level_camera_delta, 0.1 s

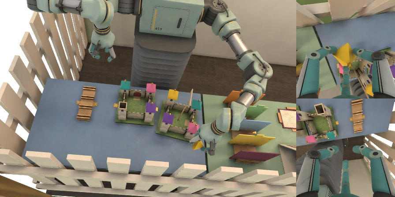R -103 798 650, 0 100 0, -74 0 68, 43, tips 0 -30 147, 26 15 146, -26 15 146. L 329 945 312, -23 97 -7, -93 -24 -29, 49, tips 0 29 145, 30 -16 146, -30 -15 146. Base. Camera 1129, 10 87 48, 99 -11 0

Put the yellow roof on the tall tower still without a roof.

R500500500500500500501t500500500i500500500m500500500 L431478512500508500485t500500500i494501499m505501499 B500500500
